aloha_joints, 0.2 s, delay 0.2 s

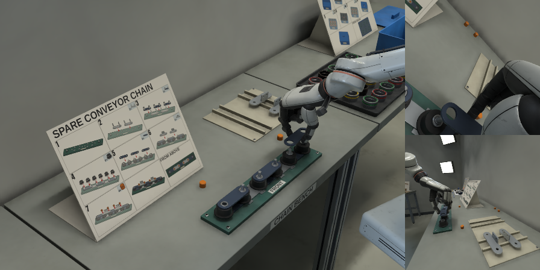R joints -41 -18 133 -49 43 33, 439 225 94, 7 -16 -98, 95 31 2, 17, tips 21 39 176, 22 90 178, 10 64 90, -14 61 80, -31 59 73. Torso joints 414. Base. Camera -556 1233 968, 70 -47 -54, -54 -84 3
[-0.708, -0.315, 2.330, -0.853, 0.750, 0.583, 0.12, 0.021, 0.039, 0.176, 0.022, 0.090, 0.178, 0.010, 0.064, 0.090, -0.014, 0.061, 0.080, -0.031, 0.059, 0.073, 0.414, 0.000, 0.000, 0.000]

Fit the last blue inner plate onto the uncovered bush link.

[-0.709, -0.310, 2.338, -0.843, 0.746, 0.585, 0.01, 0.023, 0.061, 0.170, 0.025, 0.069, 0.171, 0.010, 0.064, 0.090, -0.014, 0.061, 0.080, -0.031, 0.059, 0.073, 0.414, 0.000, 0.000, 0.000]
